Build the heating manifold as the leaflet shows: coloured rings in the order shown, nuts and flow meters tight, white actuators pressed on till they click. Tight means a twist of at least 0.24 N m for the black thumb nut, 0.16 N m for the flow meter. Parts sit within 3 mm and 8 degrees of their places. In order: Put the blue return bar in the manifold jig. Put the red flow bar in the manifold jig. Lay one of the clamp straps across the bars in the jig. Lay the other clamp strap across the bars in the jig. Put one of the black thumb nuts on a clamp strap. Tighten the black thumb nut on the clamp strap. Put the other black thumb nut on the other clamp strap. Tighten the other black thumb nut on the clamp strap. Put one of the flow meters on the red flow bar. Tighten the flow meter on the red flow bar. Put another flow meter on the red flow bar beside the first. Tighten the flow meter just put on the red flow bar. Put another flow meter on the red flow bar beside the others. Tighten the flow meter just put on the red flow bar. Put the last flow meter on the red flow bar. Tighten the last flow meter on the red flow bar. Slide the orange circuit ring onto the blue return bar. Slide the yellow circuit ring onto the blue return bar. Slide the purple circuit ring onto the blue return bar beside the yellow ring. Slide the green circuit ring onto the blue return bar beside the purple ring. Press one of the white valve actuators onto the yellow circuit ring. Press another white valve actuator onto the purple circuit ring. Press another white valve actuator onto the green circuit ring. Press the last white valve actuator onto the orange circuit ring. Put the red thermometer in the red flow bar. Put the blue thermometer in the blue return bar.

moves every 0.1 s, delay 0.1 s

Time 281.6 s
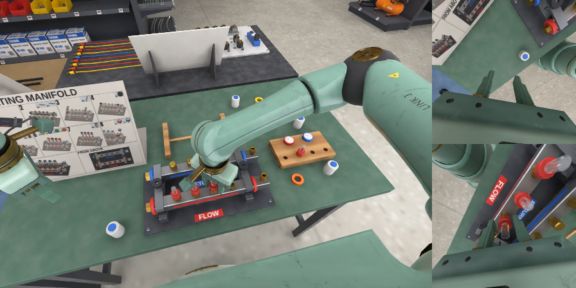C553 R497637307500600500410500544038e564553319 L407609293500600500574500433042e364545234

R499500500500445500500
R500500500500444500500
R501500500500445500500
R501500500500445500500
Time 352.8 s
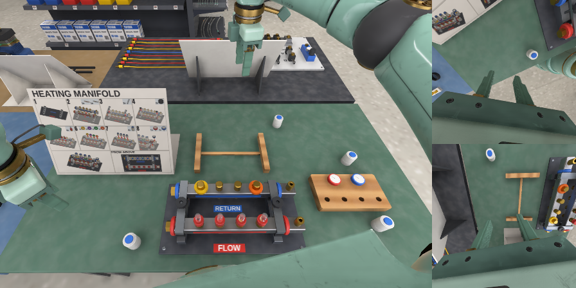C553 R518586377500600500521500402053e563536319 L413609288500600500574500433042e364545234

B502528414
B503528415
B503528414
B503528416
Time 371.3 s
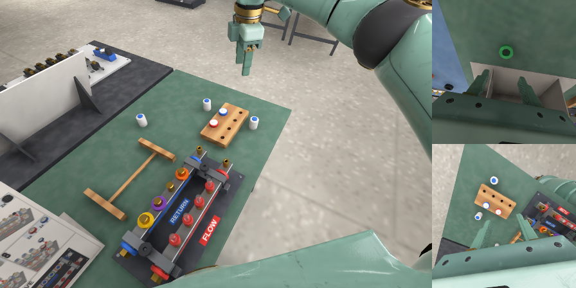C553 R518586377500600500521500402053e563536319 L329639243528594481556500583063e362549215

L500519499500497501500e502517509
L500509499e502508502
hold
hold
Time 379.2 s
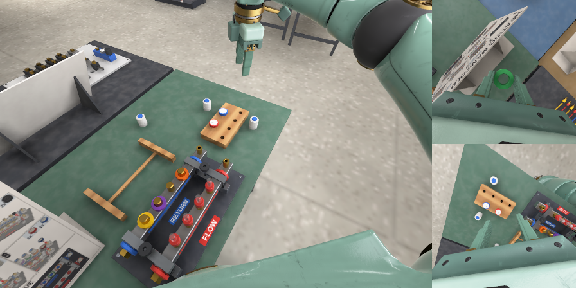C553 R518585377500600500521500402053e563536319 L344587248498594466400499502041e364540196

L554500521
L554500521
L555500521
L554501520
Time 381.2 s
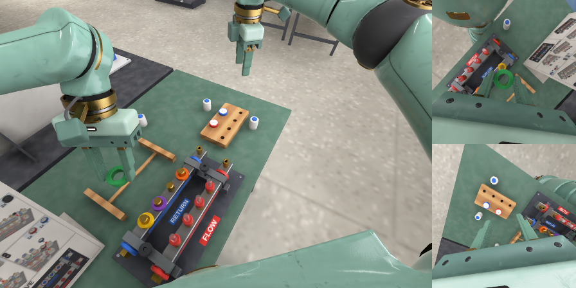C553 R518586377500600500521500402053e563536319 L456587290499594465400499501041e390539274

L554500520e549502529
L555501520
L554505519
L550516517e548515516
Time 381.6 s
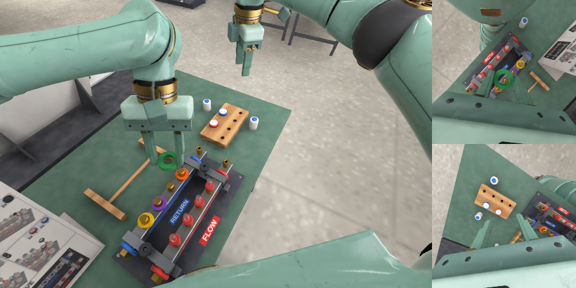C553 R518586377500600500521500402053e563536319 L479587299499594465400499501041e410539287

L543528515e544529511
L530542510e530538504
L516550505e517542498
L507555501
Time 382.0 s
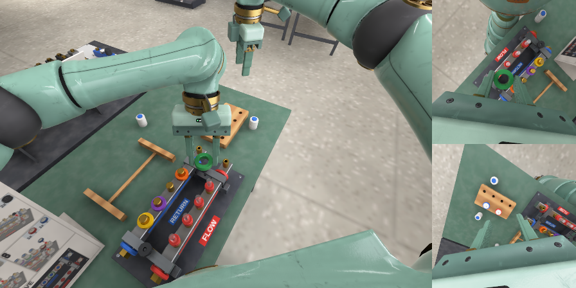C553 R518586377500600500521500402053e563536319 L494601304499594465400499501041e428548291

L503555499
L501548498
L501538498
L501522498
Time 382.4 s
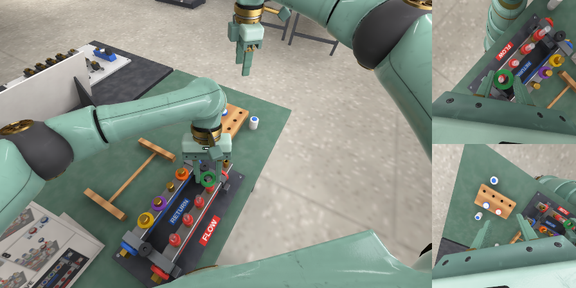C553 R518586377500600500521500402053e563536319 L495622304499594466400500501041e431564289

hold
hold
hold
hold
B500498504
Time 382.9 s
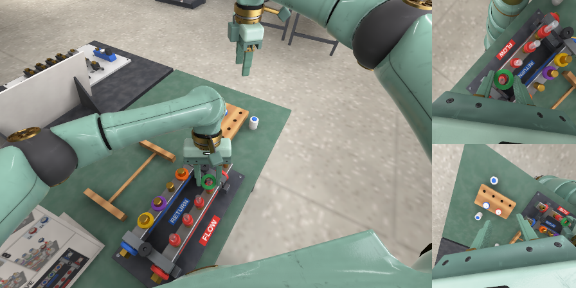C553 R518586377500600500521500402053e563536319 L495625305500594467400500501041e432567288

B501496509
B501494513
B501493514
B501494514
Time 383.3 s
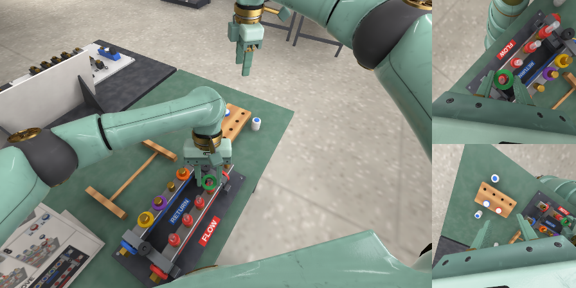C553 R518586377500600500521500402053e563536319 L496625305500594466400501501041e432567288

B501495513
B500496510
hold
L496501499 B500499502
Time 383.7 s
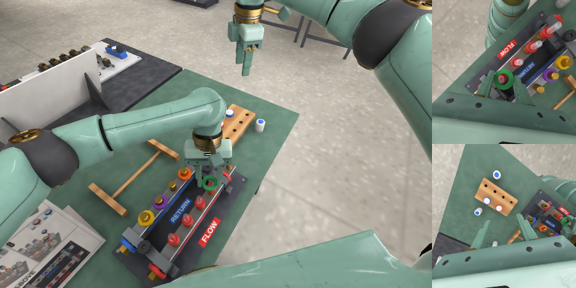C553 R518586377500600500521500402053e563536319 L496625304501594466400501501041e432568287

hold
B500499501
B500499502
B500499503
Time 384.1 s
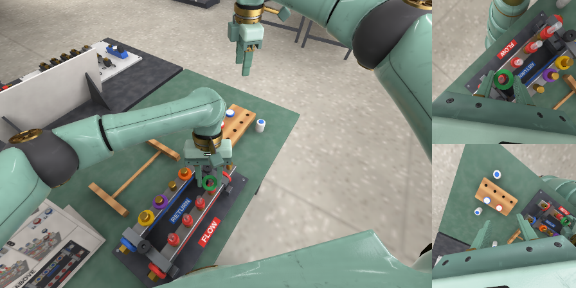C553 R518586377500600500521500402053e563536319 L496625304501594466400501501041e432568287

B500499503
B500498504
B501498504
B501498505
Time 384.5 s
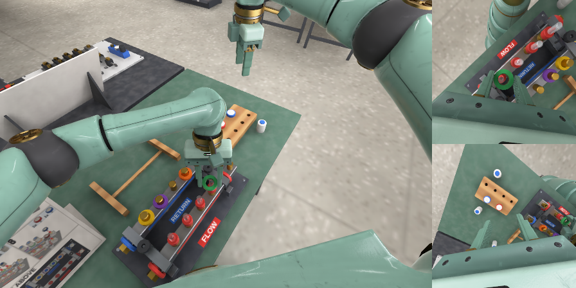C553 R518586377500600500521500402053e563536319 L496625304501594466400501501041e432568288

B500498505
B500497506
B500497506
B500497507
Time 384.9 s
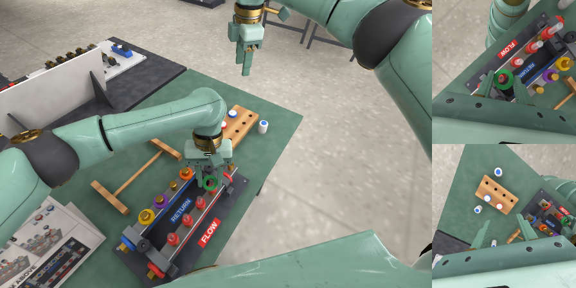C553 R518586377500600500521500402053e563536319 L496625304501594466400502501041e432568288

B501497507
B501497508
B500496508
B500496508
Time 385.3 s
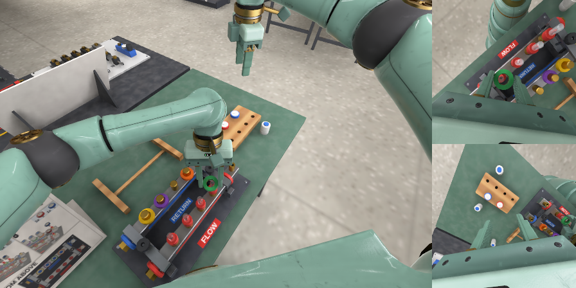C553 R518586377500600500521500402053e563536319 L497625304502594466400502501041e432568288

B501496508
B501496509
B501496509
B501496509
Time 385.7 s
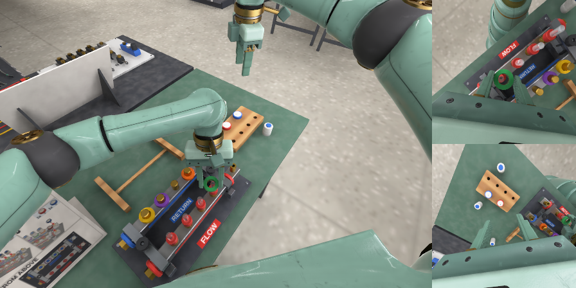C553 R518586377500600500521500402053e563536319 L497625304502594465400503501041e432568288

B500496509
B500496509
B501496510
B501496510
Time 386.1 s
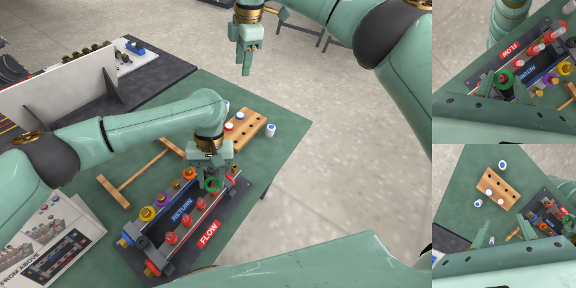C553 R518586377500600500521500402053e562536319 L497625303502594465400503501041e431569288

B501496509
B500496509
B500496509
B501496509
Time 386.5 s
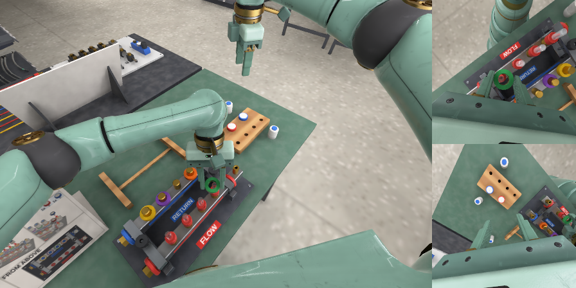C553 R518586377500600500521500402053e562536319 L498625303503593464400504501041e431569288

B501497509
B500497508
B500496508
B501496508
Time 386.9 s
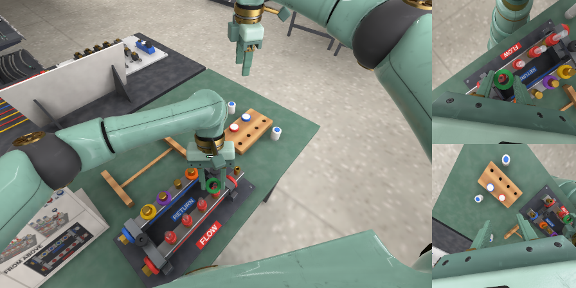C553 R518586377500600500521500402053e562536320 L498625303504593464400504501041e431569288

B501497507
B501497507
B500497506
B500498506
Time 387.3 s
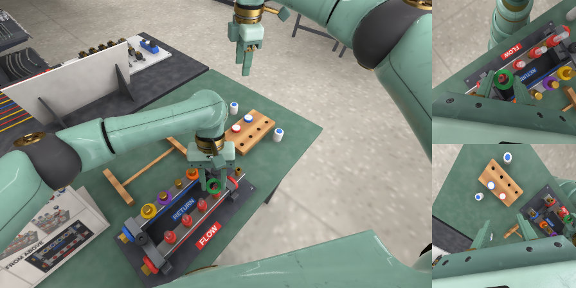C553 R518586377500600500521500402053e562536320 L498625302504593464400505501041e431569288

B500498505
B501498505
B501498505
B500498504
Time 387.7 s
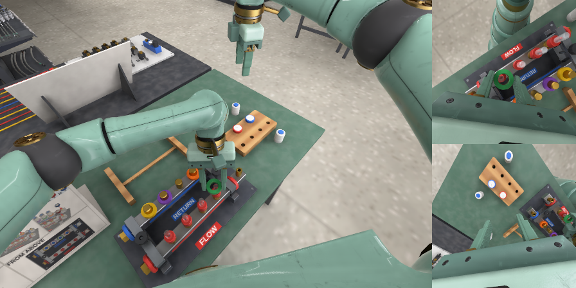C553 R518586377500600500521500402053e562536320 L499625302504593463400505501041e431569288

B500499503
B500499502
B500499502
hold
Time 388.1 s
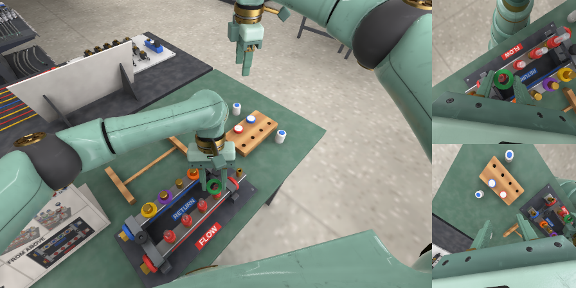C553 R518586377500600500521500402053e562536320 L499625302504593463400505501041e431569288

hold
B500499504
B501495512
B502489523
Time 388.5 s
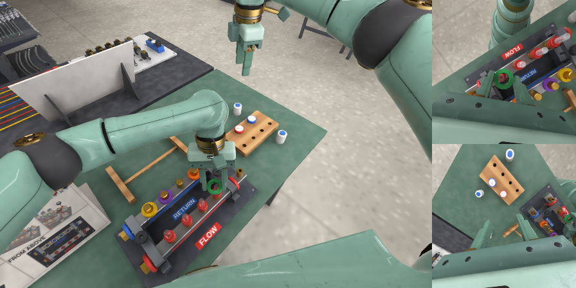C553 R518586377500600500521500402053e562536320 L499625302505593463400505501041e431569288

B502484534
B503480545
B504476555
L478510506501501507465 B505472562
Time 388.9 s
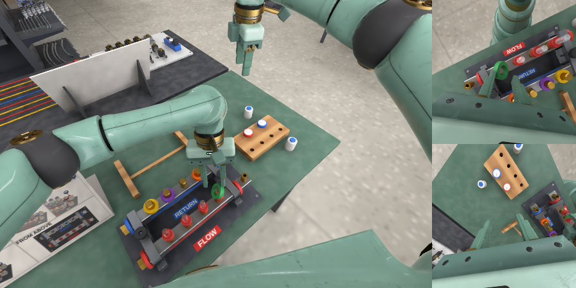C553 R518586377500600500521500402053e562536318 L498623304506593464400506500035e431569289

L488508501 B506469567
B506466572
B505464575
B506462579
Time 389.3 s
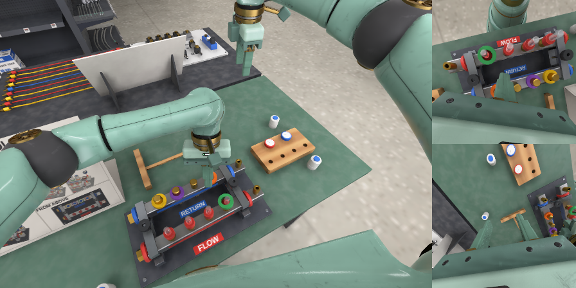C553 R518586377500600500521500402053e564536317 L495626304500594465400501501000e432568289

B507462581
B507464579
B506466575
B506468570
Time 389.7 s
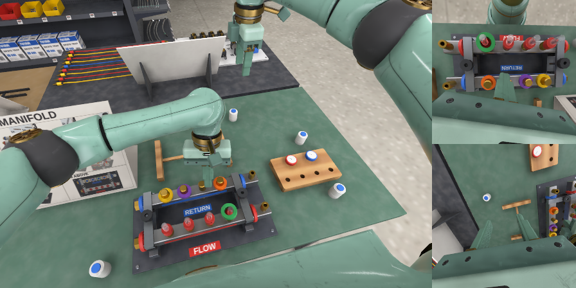C553 R518586376500600500521500402053e564536317 L495626304500594465400500501000e432568289

B505470564
B504473557
B504478548
B503483538
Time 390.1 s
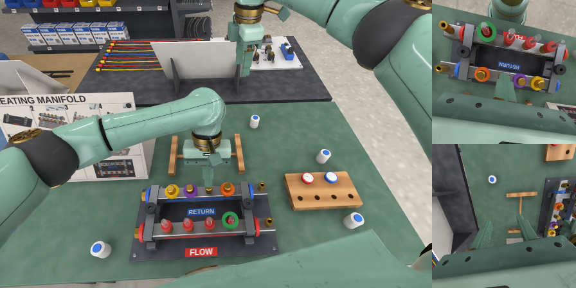C553 R518586377500600500521500402053e564536318 L495626304500594465400500501000e432568288

B502487529
B501492516
hold
hold
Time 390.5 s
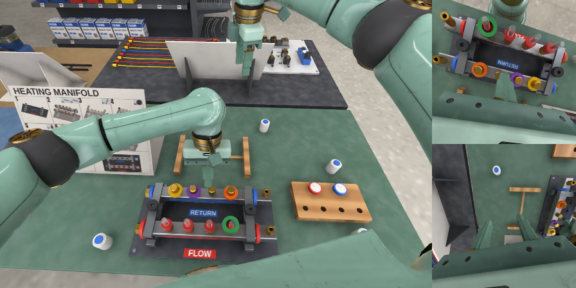C553 R518586377500600500521500402053e563536319 L495626304500594465400500501000e432568288

hold
hold
hold
L500495500501507500540
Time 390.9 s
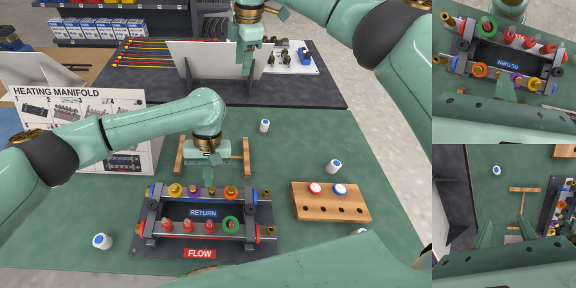C553 R518586377500600500521500402053e563536319 L495626304500594465400500501000e432568288

L499490500503515500540
L499488499504518500540
L501488497503518499523
L502490495503518499500
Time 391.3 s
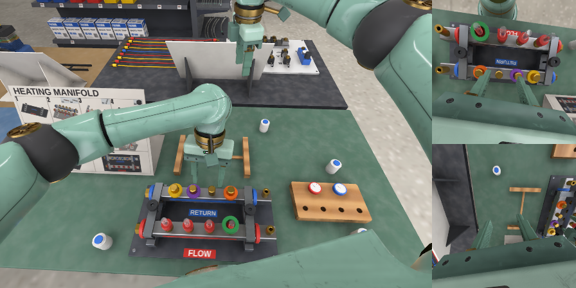C553 R518586377500600500521500402053e563536319 L495622304493595470402500521064e433565289

L503493493503518499500
L504495491503518499500
L504497491503518499500e503504499
L504499491503518499500
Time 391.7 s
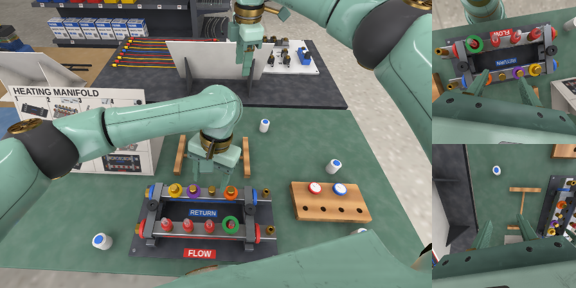C553 R518586377500600500521500402053e563536319 L496619301488597477412500547064e434564289

L505500490503518498500
L506500490503518498500
L506500490503517498500
L505500490502517498500
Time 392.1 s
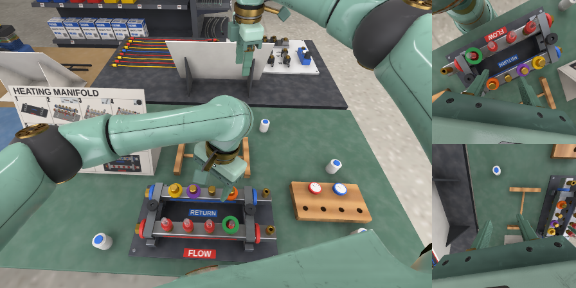C553 R518586377500600500521500402053e563536319 L498619297485598485427500569064e435566288

L505500490502518497500e502509497
L506500490502518497500e502511496
L506500490502518497500
L506500489501518497500
